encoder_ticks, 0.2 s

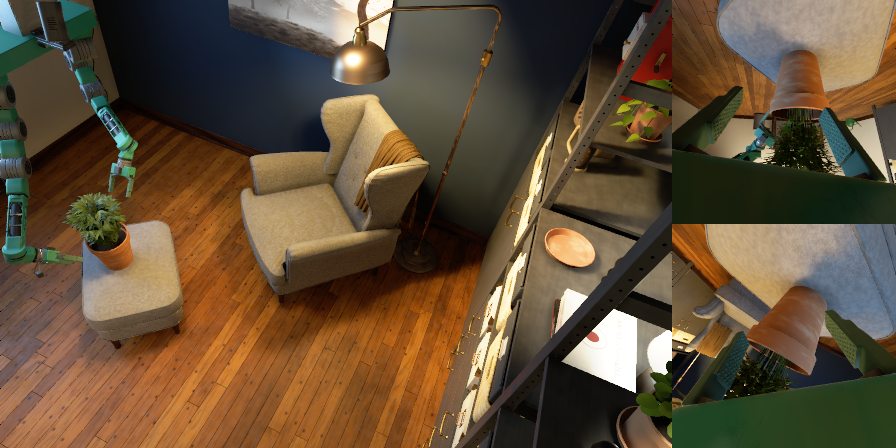R joints 54 9 18 40 80 -106 -138, 381 -467 570, 46 60 -65, -79 -5 -61, 104. L joints -27 -45 63 61 56 -68 -62, 329 -73 651, 12 -65 -75, 99 0 16, 104. Torso joints 212. Base. Camera 1866 -1280 2413, -20 64 -74, 91 40 10
2667,2147,2253,2509,2961,844,481,104,1741,1536,2770,2743,2689,1277,1342,104,212,0,0,2048

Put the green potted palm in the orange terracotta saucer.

2668,2147,2253,2509,2961,843,482,104,1720,1570,2727,2700,2685,1385,1384,104,212,0,0,2048
